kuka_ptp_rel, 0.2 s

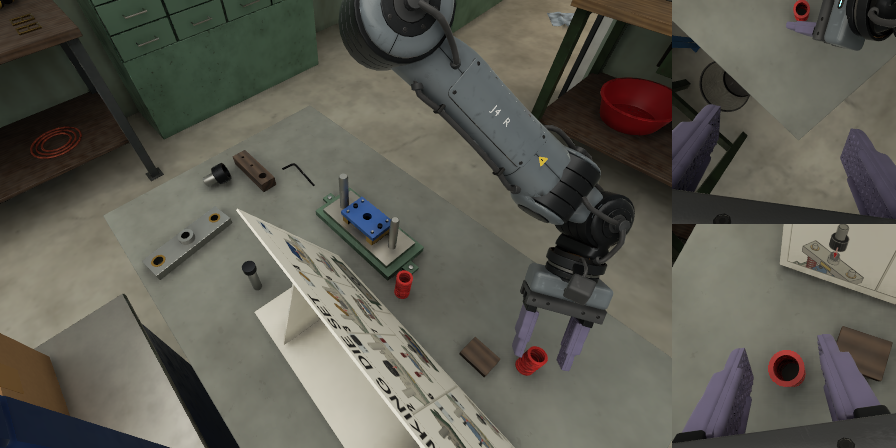R joints 44 28 -108 86 1 -67 -62, 443 -138 71, 61 -17 -77, -26 -96 0, 52. L joints 94 11 -115 97 -58 -3 -107, 453 -9 307, 9 -13 -99, -97 20 -11, 94. Torso joints 670. Base. Camera 643 -398 627, -60 -9 -79, -8 100 -5

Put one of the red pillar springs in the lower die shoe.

R: PTP_REL {A1 -0.55, A2 -1.43, A3 -0.72, A4 -3.31, A5 0.69, A6 1.78, A7 0.31}
